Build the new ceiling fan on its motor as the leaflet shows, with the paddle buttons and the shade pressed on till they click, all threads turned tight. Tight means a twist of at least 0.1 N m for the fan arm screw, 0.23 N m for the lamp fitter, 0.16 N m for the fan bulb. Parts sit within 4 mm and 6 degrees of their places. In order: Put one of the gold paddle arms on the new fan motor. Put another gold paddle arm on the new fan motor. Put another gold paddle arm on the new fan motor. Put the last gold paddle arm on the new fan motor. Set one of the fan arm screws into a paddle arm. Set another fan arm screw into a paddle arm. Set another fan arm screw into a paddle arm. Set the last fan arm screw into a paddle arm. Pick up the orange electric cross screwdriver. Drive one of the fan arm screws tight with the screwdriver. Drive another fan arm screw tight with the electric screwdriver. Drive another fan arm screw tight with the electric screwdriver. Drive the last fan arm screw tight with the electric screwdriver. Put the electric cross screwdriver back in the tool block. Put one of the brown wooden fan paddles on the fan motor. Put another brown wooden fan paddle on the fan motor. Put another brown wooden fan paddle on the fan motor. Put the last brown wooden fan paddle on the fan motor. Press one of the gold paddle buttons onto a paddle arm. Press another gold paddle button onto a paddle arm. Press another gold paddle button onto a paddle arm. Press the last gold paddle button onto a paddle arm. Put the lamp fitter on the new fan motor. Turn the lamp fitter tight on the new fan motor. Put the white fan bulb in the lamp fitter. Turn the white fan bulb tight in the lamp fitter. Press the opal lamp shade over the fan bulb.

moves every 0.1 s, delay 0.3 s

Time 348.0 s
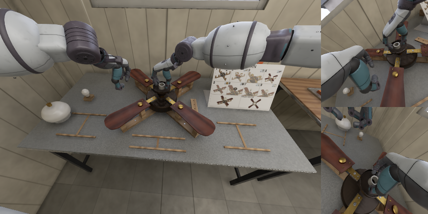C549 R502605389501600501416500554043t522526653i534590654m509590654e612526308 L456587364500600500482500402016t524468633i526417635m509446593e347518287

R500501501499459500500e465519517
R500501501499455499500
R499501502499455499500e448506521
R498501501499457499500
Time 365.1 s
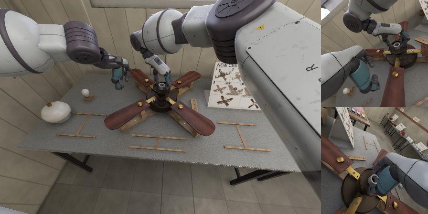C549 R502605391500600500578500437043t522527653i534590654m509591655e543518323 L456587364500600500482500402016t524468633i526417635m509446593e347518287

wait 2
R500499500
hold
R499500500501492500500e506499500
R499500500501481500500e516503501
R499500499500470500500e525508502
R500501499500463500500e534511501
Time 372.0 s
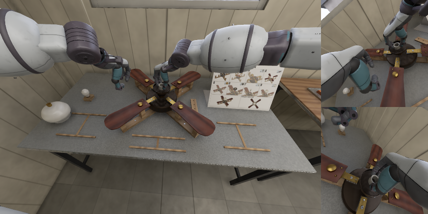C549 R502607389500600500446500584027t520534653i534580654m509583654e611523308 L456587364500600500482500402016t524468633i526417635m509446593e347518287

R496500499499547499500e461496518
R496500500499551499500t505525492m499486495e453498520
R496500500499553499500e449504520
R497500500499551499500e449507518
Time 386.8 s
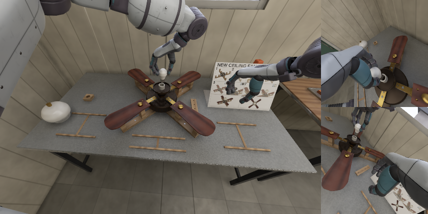C549 R585586344500600500461500592043t521526653i534590654m509590655e667519231 L503585390500600500600500495036t521471653i534415655m509414654e439496334

L497512500
L496513500
L498510500
R500500500 L500509500
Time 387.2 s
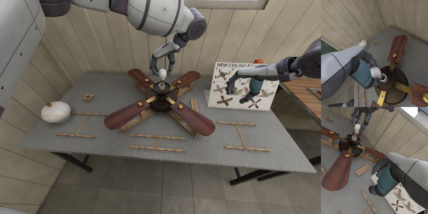C549 R585586344500600501461500592043t521526653i534590654m509590655e666519231 L503587390501600499600499495036t521471653i534415655m509414654e438496335

L501510500
L500510500
L500509500
L500505500
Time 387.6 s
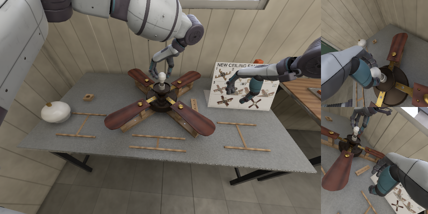C549 R585586344500600500461500592043t521526653i534590654m509590655e667519231 L502592390501600499600499495036t521471653i534415655m509414654e437499335

Li498513497m500513496
Lt502475494i498514497
Lt502475493m500514495
L500502500500501500500
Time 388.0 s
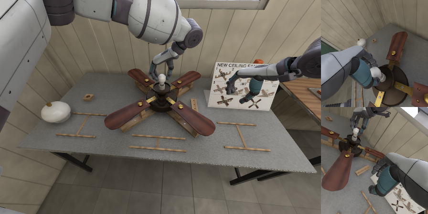C549 R585586344500600500461500592043t521526653i534590654m509590655e667519231 L502594390501600499600499495036t521470653i534414655m509413654e438501336

L500502500500510501500e497495498
L500502501501520501500
L500502501501530501500e485489495
L500502501500537500500t503476494
L500502501500545500500e468488491
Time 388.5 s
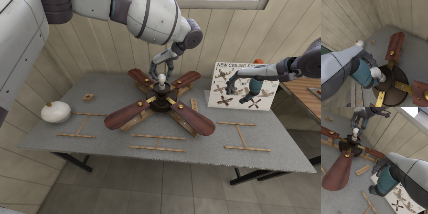C549 R585586344500600500461500592043t521526653i534590654m509590655e667519231 L502594390500600500599500485036t521470653i534415655m509414654e437500336

L499502501500551500500e459488488
L499502501500553500500
L499503501500554499500t503476494i498512497m499512496e445500485
L499503501501554499500
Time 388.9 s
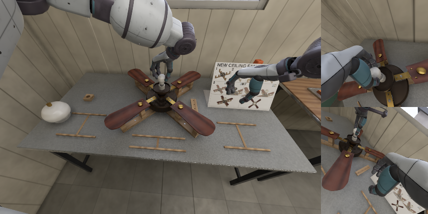C549 R585586344500600501461500592043t521526653i534590654m509590655e667519231 L502594391500600499574500433036t520471653i534415655m509414654e427495333

L499503501501553499500e448510484
L499503501500547498500
L499503501500540498500e470506488
L499503501500536498500e481500490
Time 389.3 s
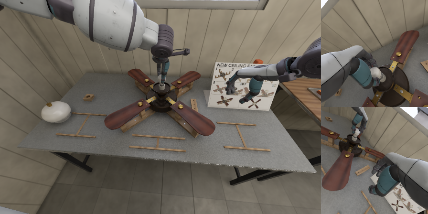C548 R585586344500600501461500592043t521526653i534590654m509590655e667519231 L503595390499600500504500400036t521471653i533415655m509414654e406494327

L500503501500532499500
L500503501500528499500e489507497
L500503501500527499500
L500503501500526498500e487525502
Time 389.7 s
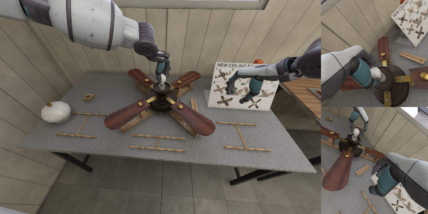C549 R585586344500600501461500592043t521526653i534590654m509590655e667519231 L502594390499600500448499415036t521471653i533415655m508414654e393495322

L501503501500527498500e483544505
L501503501499528499500e482556506
L500503501499528499500e490554508
L501503501499528499500
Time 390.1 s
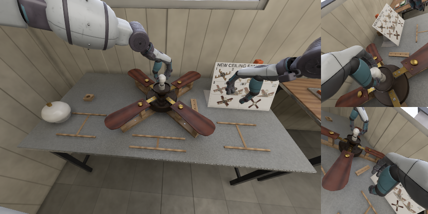C549 R585586344500600501461500592043t521526653i534590654m509590655e667519231 L502595390499600501419500441036t521471653i533415655m508415654e389501321

L501502500500532499500
L501502500500537499500
L501502501499540499500e525525516
L502502501499545500500
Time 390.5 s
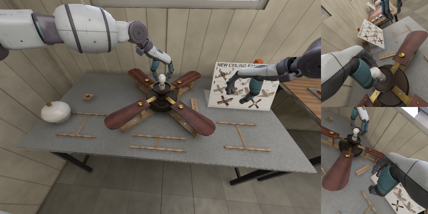C549 R585586344501600501461500592043t521526653i534590654m509590655e667519231 L502594390499600500402499479036t522472653i533415655m508415654e385520324

L502502500499550500500e547514522
L502502500499553500500
L502502500499554501500e560502521
L502502500499554501500e560494517
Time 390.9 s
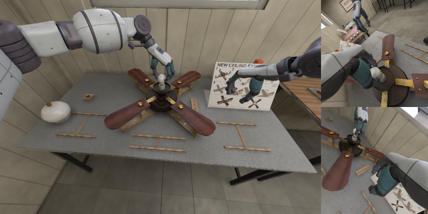C549 R585586344501600501461500592043t521526653i534590654m509590655e667519231 L502595390500600501409500541036t522472653i533415655m508415654e394531330

L503502500500554501500t500476494i499512497
L503502500500554502500e554493510
L503502500500553502500e548480506
L503502500500548502500e541474504
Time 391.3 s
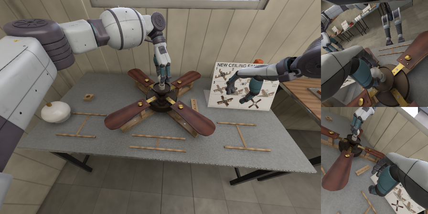C549 R585586344501600500461500592043t521526653i534590654m509590655e667519231 L501595390501600501464500593036t522471653i533415655m508415654e416532338

L503501500500541502500e530472500
L503501500500531502500e523475499
L503501500500522501500
L503501500500512501500
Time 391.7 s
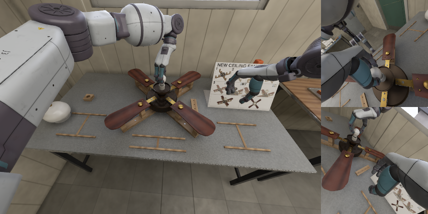C549 R585586344501600500461500592043t521526653i534590654m509590655e667519231 L502595390501600500536499593036t522471653i534415655m509415654e434526341

hold
Lt499478495
hold
Lt499484497i499509498m500508498
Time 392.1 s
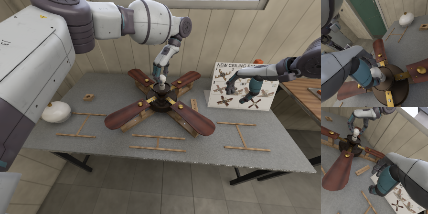C549 R585587344501600500461500592043t521526653i534590654m509590655e667519231 L502595390500600500560500580036t522471653i534415655m509414655e440519341

Lt500495499i500503499m500502499
Lt500501500i500499500m500499500
hold
Lt499501500i499500500
Lt500501500i499500500m500500499
Lt500504500i499497500m500497500
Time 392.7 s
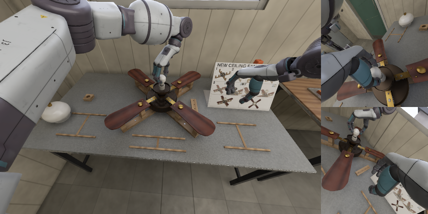C549 R585587344500600500461500592043t521526653i534590654m509590655e667519231 L502595390500600500560500580039t523472653i535413655m509412655e440519340

Lt499508500i499492500m500493500
Li499491499m500492500
Lt499503500i500495499m500496500
Li500499500
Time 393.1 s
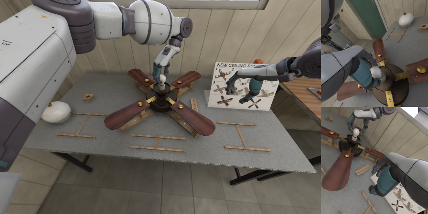C549 R585587344500600500461500592043t521526653i534590654m509590655e667519231 L502596390500600500560500580045t523475653i534410655m509410655e440519340

Li500501500
Li500502500
Li500501500
hold
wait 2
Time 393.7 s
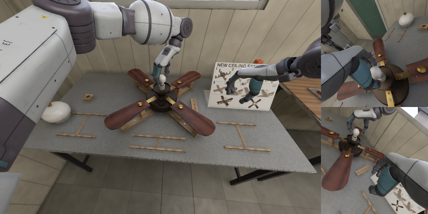C549 R585587344500600500461500592043t521526653i534590654m509590655e667519231 L502596390500600500560500580055t522480653i534405654m509405655e440519340

L500499500
L500499500500498500500
L500499502500489500500
L500499503500479499500e496505501
L499499503500470499500
L498499501500462500500e483505500
L498500500499454499500
